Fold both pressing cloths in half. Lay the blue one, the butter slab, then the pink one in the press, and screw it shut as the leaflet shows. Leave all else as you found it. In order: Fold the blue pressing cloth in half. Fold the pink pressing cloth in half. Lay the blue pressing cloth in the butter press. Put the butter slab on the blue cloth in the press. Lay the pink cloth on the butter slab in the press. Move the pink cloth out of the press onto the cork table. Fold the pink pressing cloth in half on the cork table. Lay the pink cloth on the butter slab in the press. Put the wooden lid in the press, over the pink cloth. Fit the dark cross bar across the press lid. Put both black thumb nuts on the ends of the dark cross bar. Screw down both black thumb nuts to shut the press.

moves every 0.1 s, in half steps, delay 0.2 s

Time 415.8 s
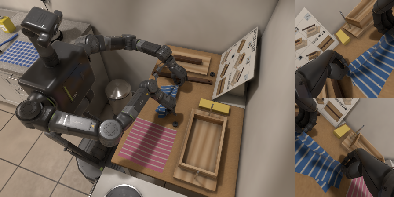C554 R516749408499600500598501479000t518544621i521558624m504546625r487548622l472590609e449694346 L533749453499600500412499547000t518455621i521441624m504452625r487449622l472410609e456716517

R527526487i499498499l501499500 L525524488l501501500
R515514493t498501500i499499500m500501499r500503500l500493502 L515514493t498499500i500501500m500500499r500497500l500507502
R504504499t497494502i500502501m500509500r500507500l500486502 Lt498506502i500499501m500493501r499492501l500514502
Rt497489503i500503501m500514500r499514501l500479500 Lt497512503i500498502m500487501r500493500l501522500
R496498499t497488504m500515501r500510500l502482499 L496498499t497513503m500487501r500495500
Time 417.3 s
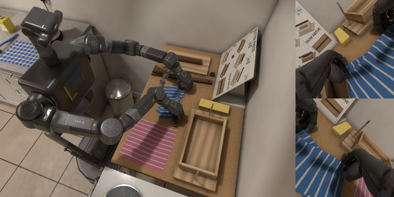C554 R524757405500600500598500479024t515527625i521567625m504566626r487567622l472569609e448698350 L541757450499600500412499547024t515473624i521433626m504433625r488433621l472431609e459720510

R514492494 L514492491
R524488490 L522488488
R525486488 L527484490
R524482490 L524480490
R520474491 L521474490
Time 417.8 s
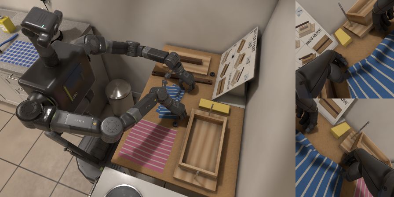C554 R528756404500600500598500479025t515527625i521567625m504567626r487567622l472569609e448697351 L544756449499600500412499547025t515473624i521433626m504433625r488433621l472431609e461720507

R501472501500496500500t500501500i500498500m500499500r500499500l500499500 L500474494501506499500t500499500i500502499m500502500r500501500l500501500
R469480517500490497500 L467480502500518497500
R441490532500484497500 L441488507499528499500i500501500m500501500
R431494536499482499500e495502470 L434492508499532499500
R435494535500482500500 L438496507500528500500
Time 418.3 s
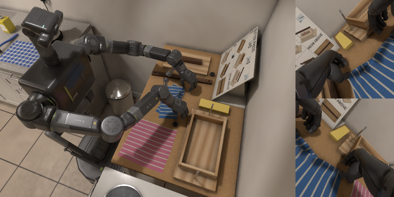C554 R528751405500600500599500484023t515528625i521565625m504566626r487566622l472568609e449695351 L544751448500600500416500554022t515472624i521435625m504435625r488434621l472432609e464718506

R442500531500486500500 L445502505500522500500
R450510529501492501500 L453510502500514500500
R458516523 L462516502
R469522517500498500500 L473522502
R480526509 L484522502
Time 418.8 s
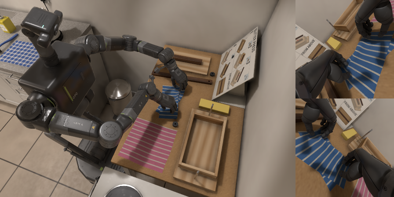C554 R513752413501600500600499495022t515528625i521565625m504566626r487566622l472568609e448697345 L530753449501600500428501569022t515472624i521435626m504434625r488434621l472432609e456716517

R492520503 L494518500
R497508500
R497500500
hold
hold
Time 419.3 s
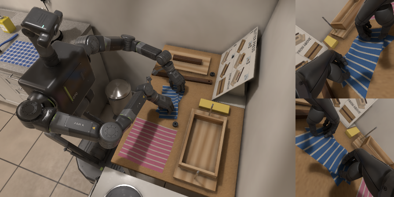C554 R510757415501600500600499496022t515528625i521565625m504566626r487566622l472568609e447700346 L528757450501600500428501569022t515472624i521435626m504434625r488434621l472432609e453717518

hold
R499500499 L499500499
hold
R499500499 L497500497
R499500499 L496500499
L496502499
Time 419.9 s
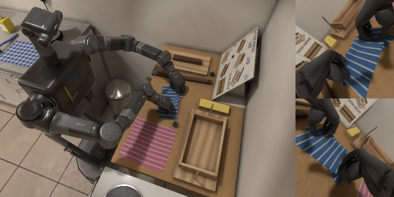C554 R510757415501600500600499496022t515528625i521565625m504566626r487566622l472568609e447700346 L528757450501600500428501569022t515472624i521435626m504434625r488434621l472432609e453717518

R496502499 L500500500
R496500501500504500500 L506500497500504500500
R494502506500508500500 L511500497500508500500
R496500510500512500500 L515500496500512500500
R496500510500514500500 L521500495500514500500
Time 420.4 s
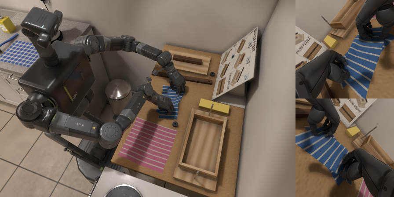C554 R510758416501600500600499494022t515528625i521565625m504566626r487566622l472568609e447701347 L529758449501600500429501570022t515472624i521435626m504434625r488434621l472432609e453717518

R496502513500514500500 L523502494500514500500
R497500511500512500500t501500500 L520500494500512500500
R496500507500508500500 L511500494500508500500
hold
R497500500t502499500 Li500498500
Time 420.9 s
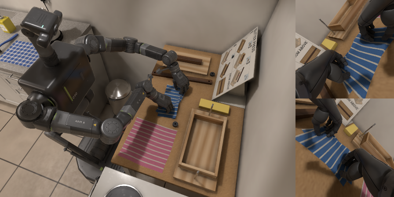C554 R509758418500600500599500483022t514529624i521565625m504566626r487566622l472568609e447702352 L534758448500600500437500578022t515472624i521436625m504435625r488434621l472432609e458718514

Rm500499499 Lt500499500
hold
R497500503500502500500 L501500499500502500500
R497500506500506500500 L508500497500506500500
R499500510500510500500t502498501m500501501 L515500493501510499500
R500500511500512500500 L518500493501512499500
R499500513501514499500 L520500491500514500500
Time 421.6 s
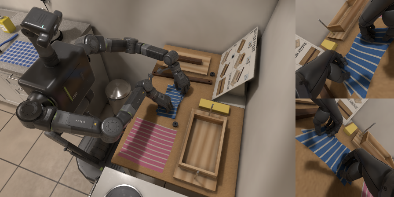C554 R509758419500600500598500481021t515529624i521565625m504565625r487566622l472568609e447702354 L535758448500600500439500579023t515472624i521434625m504435625r488434621l472432609e459718512

R499500513501514499500 L521500490500514500500
R500500511500512500500 L518500490500512500500
hold
hold
Li500500501
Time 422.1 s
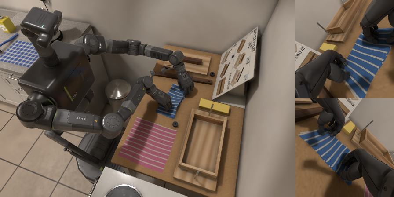C554 R509758423500600500595500470022t515529624i521565625m504566626r487566622l472568609e447703360 L540758446500600500448500586022t515471624i521434625m504435625r488435621l472432609e464718507

hold
L499498499
R499490499 L497488500
R497474494t502495500i500503500m500503500r500502500l500502500 L496474499t500503500i500496500m500498500r500498500l500498500
R491448478t500490500i500508500m500508500r500508500l500508500 L490448487500496500500t500508500i500491499m500492500r500492500l500492500
R481434454t499487500i500514500m500513500r501512500l500513500 L478434471500492500500t500513500i500487499m500487500r500487500l500487500
R469450423t498485500i500517500m500516500r500516500l501515500e497484417 L461448448501486499500t500517500i500484500m500483500r500483500l501485500
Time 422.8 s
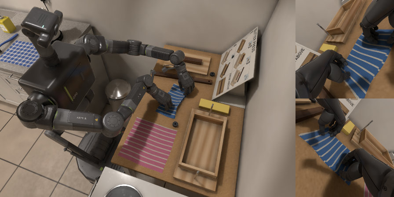C554 R509756423500600500595500469024t517527625i521565625m504566626r487566622l472569609e447702360 L540756446500600500449500586023t515472624i521434626m504434625r488434621l472432609e464717507

R460478400t499484500i500518500m500518500r500518500l501516499e486492397 L447476429500482500500t500518500i500483500m500482500r500484500l501484499
R456500388t500487500i500513500m500514500r500514500l500512498e474502389 L441498417500480500500t500515500i500486500m500486500r500486500l500488499
R456506388i500508500e464504390 L439504416500480500500
R457506389l500502499e457504395 L439504419500480500500l500497499
R456504390e450500399 L439502419500478500500
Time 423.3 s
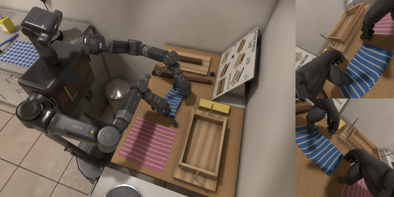C554 R502747403501600500595499469068t515506625i521589625m504589626r487589622l472591608e445699338 L531747432500600500439500579068t515494625i521412625m504411625r488412622l473409609e465718506

R456504390e443498403 L441504420500478500500
R457504392e436494405 L442504419500480500500
R456506390e429492409 L441506417500480500500
R456506390e422490413 L441504417500480500500
R457504389e415486418 L441504417500478500500
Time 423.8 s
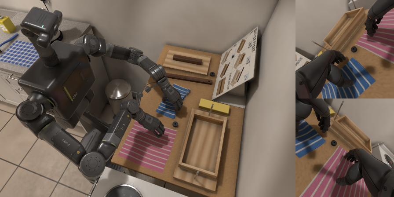C554 R492749375501600500595499469075t515502625i521592625m504592626r488592622l473590609e432699311 L517749412500600500425500566075t515499624i521408625m504408625r488408622l472406608e465726494

R459504390e411482425 L441504420500478500500
R457506392501500501500e407480432 L441506420500480500500
R459506399 L445504424500482500500
R472502434 L464502451500488500500
hold
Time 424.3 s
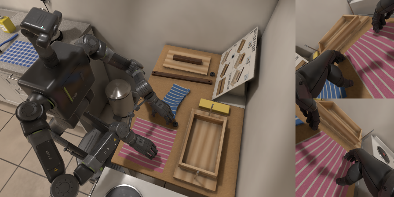C554 R481751347500600500595500469075t515502625i521592625m504592626r488592622l473590609e410695291 L502751391500600500414500551075t515499624i521408625m504408625r488408622l472406608e464734474

hold
hold
hold
L497498500
R500498500 L497498503
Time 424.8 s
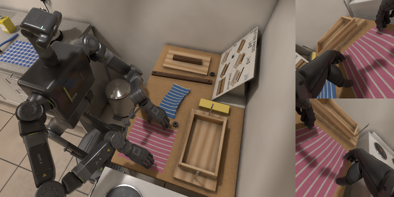C554 R478752339500600501595500469075t515502625i521592625m504592626r488592622l473590609e402694287 L498751385500600500411500547075t515499624i521408625m504408625r488408622l472406608e463736467

hold
hold
hold
hold
hold
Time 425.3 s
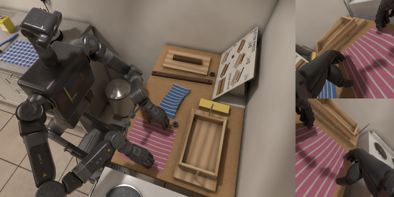C554 R478752339500600501595500469075t515502625i521592625m504592626r488592622l473590609e402694287 L498751385500600500412500547075t515499624i521408625m504408625r488408622l472406608e463736467

R497506503 L499506501
R497518503 L499520501
R496530504 L497532503
R496534504 L497534503
R496528504 L499528504
R497518503 L499516504
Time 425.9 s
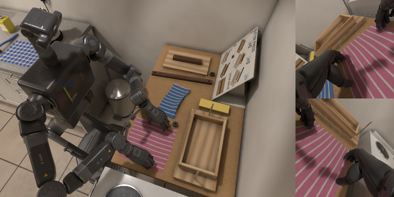C554 R478756339500600501595500469075t515502625i521592625m504592626r488592622l473590609e402696287 L497756385500600500412500547075t515499624i521408625m504408625r488408622l472406608e461737468

R499510501 L499508501
hold
R499508501
hold
Rt500500499 Lm500500501
Rm501501500
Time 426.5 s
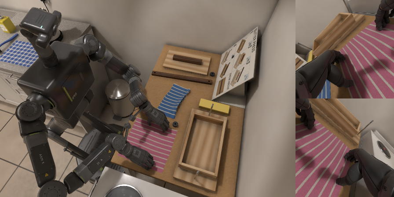C554 R478758339501600500595499469075t515502625i521592625m504591625r488592622l473590609e402698288 L497759385501600500412501547075t515498624i521408625m504408625r488408622l472406608e460738469

hold
Lt501499500
R497506503m501501501
R497506503500500500500t500506501i500497500m501497501r500498500l499498500 L499506504t501497500i500503500m500503501r500503500l500502501
Rt500508501i500495500m500495501r500496500l499496500 Lt500495500i500505500m500505500r500505500l500504502
Lt500495500i500505500r500505500
R499506501t500506500i500495500m500495500r500496500 Lt500495500i500505500r500505500l500504501
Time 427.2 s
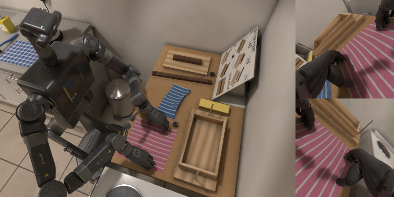C554 R478759339502600500595498469074t515502624i521590625m504591625r488591622l473588610e402698288 L497759385501600500412501547074t515498624i521410625m504408625r488409621l472407608e460738470

Rt500501500i500495500r500496500 Lt500494500i500505500m500505500r500505500l500505500
Ri500495500r500496500 Li500505500r500505500l500505500
R500504500i500495500m500495500r500495500l499508498 Lt500494500i500505500m500505500r500505500l500505500
Ri500495500m500495500r500495500 Lt500494500i500505500r500505500l500505500
R497506500i500495500m500495500r500495500 Lt500494500i500505500m500505500r500505500l500505500
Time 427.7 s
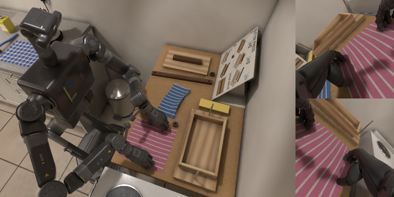C554 R478758339501600500595499469069t514503624i521583625m504590625r488584622l473583611e402698288 L497759385501600500412501547066t515495624i521417625m504410625r488417621l473415609e460738470

Ri500495500m500495500r500495500 Lt500494500i500505500m500505500r500505500l500505500
Ri500495500m500495500r500495500 Lt500494500i500505500m500505500r500505500l500505500
Ri500495500m500495500r500494500 Lt500494500i500505500m500505500r500505500l500505500
Ri500495500m500495500r500494500 Lt500494500i500505500m500505500r500505500l500505500
Ri500495500m500495500r500494500 Lt501494500i500505500m500505500r500505500l500505500
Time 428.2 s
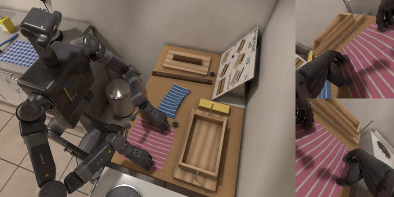C554 R478758339502600500595498469065t514502624i521579626m504585625r488577622l472591609e402698288 L498759385501600500412501547059t515491624i521420625m504415625r488425622l472423609e460738470

Rm500495500r500494500 Lt501494500i500505500m500505500r500505500l500505500
Ri500494499m500495500r500494500 Lt501494500i500505500m500505500r500505500l500505500
Ri500497499m500495500r500494500 Lt500494500i500505500m500505500r500505500l500505500
Ri500499499m500495500r500494500 Lm500505500r500505500l500505500
Ri500502500r500494500 Lt500494500i500502499m500505500r500505500l500505500
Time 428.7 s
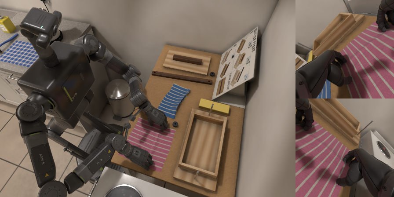C554 R478758339502600500595498469060t514502624i521576625m504578625r488567622l472591609e402698288 L498758385501600499412501547051t515487624i521421626m504421625r488432622l472431609e460738470

Rm500495500r500494499 Lt500494500i500501499m500504500r500505500l500505500
Rt501506501i500499501m500499500r500509499 Li500501500m500504500r500505500l500505500
Rt501513501i500495500m500498500 Lt500494500m500505500r500505500l500505500
Rt501519500i500492499m500497499r500510500l501499500 Lt500493500r500505500l500505500
Rt501519499i500492498m500496499 L501504501m500505500r500505500l500505500
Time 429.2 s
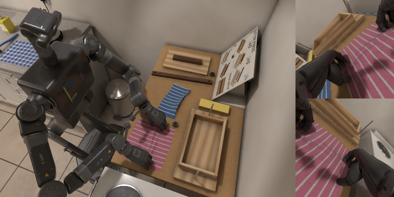C554 R478758339502600500595498469059t515503624i521577625m504577625r488565621l472591609e402698288 L497758386500600500412500547045t515484624i521423625m504426625r488440622l472439609e460738470

Rt501518499i500494499m500495499r500500501 L501506501t501493500m500505500r500505500l501505500
Rt501518498i500494499m500495499r500497500l500499500 Lt501492500m500505500r500505500l501506500
R503504497t501517498i500494500m500494500r500495500l500498501 Lt501492500m500505500r500505500l500506500
Rt501516498i500494500m500494500r500494500 Lt501491500m500505500r500505500l500505500
Rt501512498i500494500m500494500r500494500 Lt501490499m500505500r500505500
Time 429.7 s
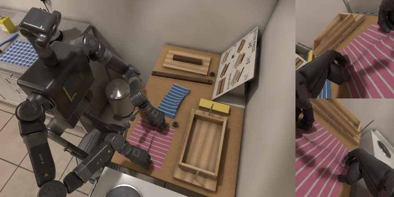C554 R477758340500600500595500469037t515516624i521566624m504571624r488570622l473589609e402698288 L497758386500600500412500547039t514481625i521422626m504432625r488448622l473447609e460738470

R503504500t501510498i500494499m500494499r500494500l500501500 L501506501t501495499m500505500
R503504500t501509499i500494499m500494500r500494500l500502499 L501504501m500505500
Ri500495499m500495500r500495500 Lm500505500
R500506500t500506499i500496500m500496500r500495500 Li500499500m500505500
Rt500506499i500496500m500495500r500495500 L499506501t500499500m500506500
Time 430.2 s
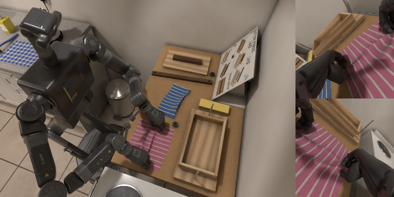C554 R478759340501600500595499469014t516531622i521557623m504562624r488560622l473588610e402698288 L497758385500600500412500547030t515476625i521423626m504439626r488453622l472451609e460738469

Rt500506499i500496500m500495500 Lt500492499i500504499m500501499r500484500l499488500
R497504500t500506499r500497500 L497506503t501486497i500508499m500502498l500485500
Rt500505499i500496499m500495500r500496500 Lt501481496i499510499m500504498r500487500
R496506501i500496499 Lt501483496i499508499r500496500l501495500
Rt501505499i499495499m500496499r500496500 Lm500503499r500501500
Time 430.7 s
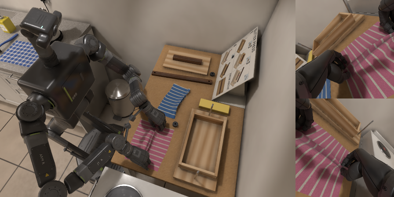C554 R478759339502600500595499469003t516537622i521553623m504557624r488555622l473586610e402698288 L497759385500600500412500547020t515469623i521427625m504442624r487440622l472439609e460738469

Rm500496499 Lt500495499i500507499m500503500r500503500l500502500
Rt501506499i499495499r500498500 Lt500497499m500503500l500502500
Rr500498499 Lt500497499l500502500
Rt501507498i500494498m501497500 Lt500496499i500504499m500504499r500502500l500503500
Rt501508498i500493498r500498500
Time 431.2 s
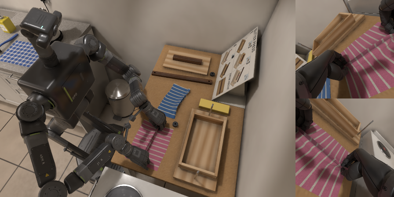C554 R478759340502600500595498469000t515537622i520552624m504553624r488550622l473586610e402698288 L497759385501600500412501547001t516456621i521435624m504446624r487441622l472438609e460738470

R497506500 Li500502500r500502500
R497504500i500493498m500497499r500498500 L499502504t500496499m500505499
R496496501500498503500t502509497i500492498m500496499 L497494503501502501500r500501500l500501500
R496482504500494503500 L497480500501506501500t500495499i500502500r500502500
R497462506500492503500t501510497i499492497m500496499 L497460497500508500500t500494498m501505498l500502500
R501444504499494501500i498492497m500496499 L497442497500508500500i500503499m501505498r500502500
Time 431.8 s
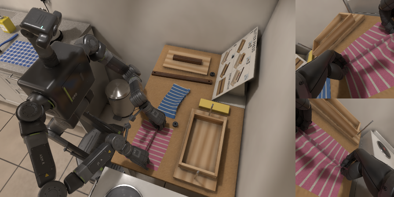C554 R478758339501600500595499470000t515537623i521551625m504551624r488548622l473586610e402698288 L497758385500600500412500547000t517456621i521437624m504447625r487443622l472441609e460738470

R500434503500496500500t501511497 L496434499m501506498r500502500l500502500
R499432501500498500500 L497430500t499494498
R499446501t502512496i500491496m500496498e503470494 L499446501
R499470501i500490496 L499470501
Li500503500m500506498l500501500
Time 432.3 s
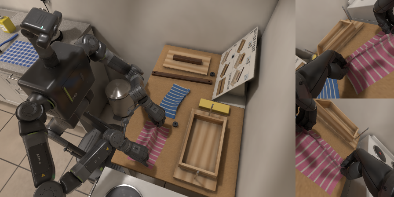C554 R478746340500600500597500474000t514537623i520550625m504550625r488547621l473587610e402692286 L497745385500600501414500551000t518455622i521439624m504448625r487446622l472444609e465734466

Lt499493497
Lr500501500
Lt499492497i500503499m501507497l500501500
hold
Lr500501500
Li500503499
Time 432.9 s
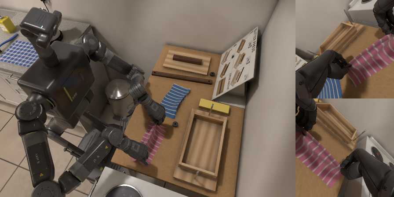C554 R478742340500600500597500474000t515537623i522550625m504549625r488547621l473587610e402690286 L497742385500600501414500551000t518455622i521439624m504449626r487447622l472445609e466733465

hold
R496492504 L496492504
R486466509 L486468509
R479440513 L478442512
R473426516 L470430513
R476438513 L476440510
R500478503 L499480501
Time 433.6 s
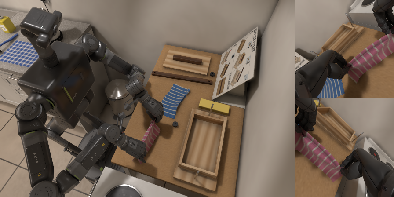C554 R475734341500600500597500474000t515537623i522550625m504549625r488547621l473587610e402687285 L494734386500600501414500551000t518455622i521439624m504449626r487448622l472446609e467732464

R524524493 L522524491
R538552487e510518507 L538552487
R542558485 L542560485
R545558482 L544558484
R544556481 L545556482e496504507
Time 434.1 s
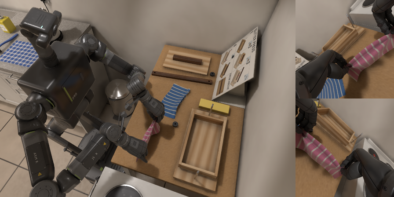C554 R479736340500600500597500474000t515537623i522550625m504549625r488547621l473587610e403686285 L497736385500600501414499551000t518455622i521439624m504449626r487448622l472446609e468731462

R544554481 L546554481
R544552481 L545552482
R541548484 L539546482
R537538485 L535538487
R531530488 L531530488
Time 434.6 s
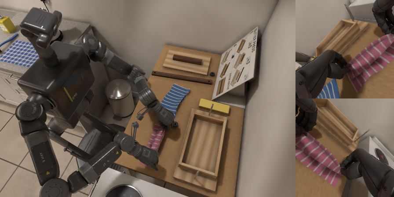C554 R490750335499600500597501474000t515537623i522550625m504549625r488547621l473588610e407693289 L509751380500600501414499551000t518455622i521439624m504449626r487448622l472446609e467732462

R525524491i498492497l500501500 L525526491m500506497
R514514497t501508498i499497499m500501500r499504500l499498501 L514514494t498498499i500502500m500502498r500497500l500498500
R503506500t501500500i500506500m500508500r499510501l501484501 L504504499t497507501i500500501m500495499r500493500l500494500
Rt501496501i500511500m500512501r499513500l500477500 Lt497512502m500491499r500491500l500492500
Rt501495501i500512499m500511500 Lt497513503i500499501m500490500r500493500
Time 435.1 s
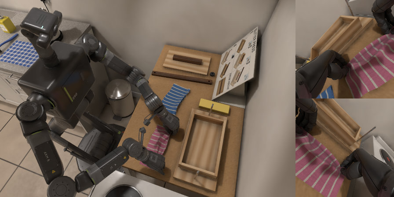C554 R497757333499600500597501474000t514537623i521550626m504550625r488549621l472587610e410696292 L515758377500600501414499552000t518455622i521439624m504448626r487447622l472445609e467732460

Rt500495501i500508500m500506500l500494499 Ll501495500
Ri500503500r501503500l500497499 Lt500503500m500498500
hold
hold
hold
hold
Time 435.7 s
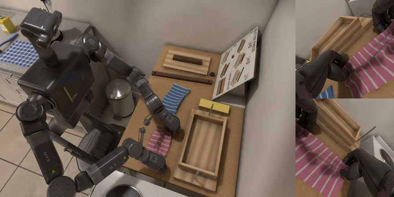C554 R497757333500600500597500474015t515532624i521562625m504562625r488562621l472564609e410697291 L515758377500600501414500551014t515468624i521438626m504439625r487438622l473436609e467732460

Rt500496500i500504500m500504500r500504500l500504500 Lt500504500i500496499m500496500r500496500l500496500
Rt500495500i500505500m500505500r500506500l500505500 Lt500505500i500495499m500494500r500494500l500495500
Li500496500m500495500
hold
R503496500 L501498501
R511494497 L511494497
R521490493e513488504 L521490493
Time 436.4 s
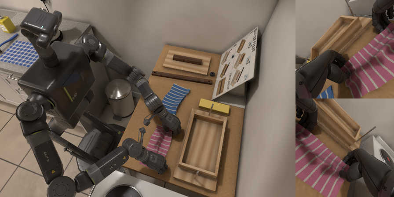C554 R497757333500600500597500474024t515527624i521567625m504567625r488568621l472569609e410697291 L515758377500600501414500551024t515472624i521434625m504433625r487433622l473431609e467732460

R525488491 L525486491
R525482491 L525484491
R522476491 L522478491
R520466497t500496500i500504500m500504500r500503500l501504500 L520466497t500504500i500496500m500496500r500497500l500496500
R519452518t500495500m500505500r500504500l501505500 L514452517500502500500t500505500i500495500r500496500l500495500
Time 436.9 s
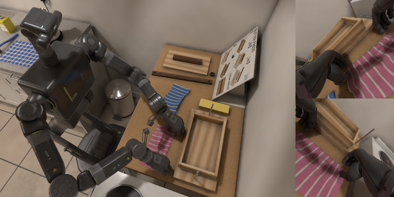C554 R502755331500600500597500474024t515527624i521567625m504567625r488568621l472569609e413694293 L520756375500600501414499551024t515473624i521434625m504433625r487432622l473431609e469729457

R519444546500502500500i500504500 L515444542499504499500m500496500
R527458576l500502500 L519458569499506499500
R533476596499504499500e564498551 L524478590499508501500
R537494603e570500563 L527494599499510501500
R537498603499504499500 L528498597500510500500
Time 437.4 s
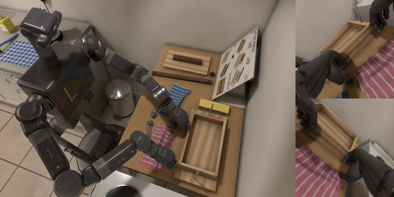C554 R507745338500600501596500473034t515523624i521571625m504572625r488572622l473574609e420691297 L525745381501600500416500554033t515477624i521429625m504429625r487429622l473426609e473725461

R534500600500504500500 L528500597500510500500t500500501
R528502600 L528502594500510500500
R523504600500502500500e552504578 L527504593500508500500
R520508603499502499500 L528508592500508500500e490482571
R517510603500504497500 L530510593500508500500
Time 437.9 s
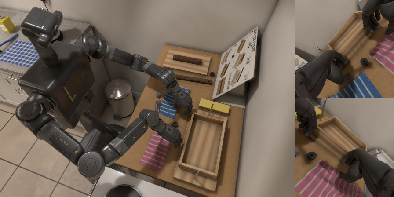C554 R516745363500600500595500470034t515523624i521571625m504572625r488572622l473574609e436693314 L533745406500600500421500561034t515478625i521429625m504429625r487428622l473426609e472724481

R514514603 L530514593500508500500
R510516602 L530516590500506500500
R510516602500502500500 L530516590501506499500
R510516602500504500500e521506604 L530514590501506499500
R508512592e516498596 L527512582500506500500
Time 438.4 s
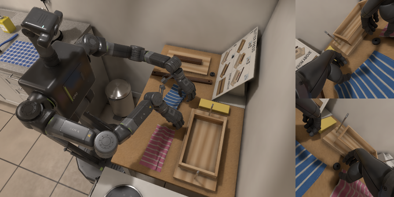C554 R521748390500600500595500468034t515523624i521571625m504572625r488572622l473574609e446695336 L540749429500600500425500566034t515477625i521429625m504429625r487428622l473426609e468720498

R504506557 L518508551
R500500520
L497496497
hold
hold
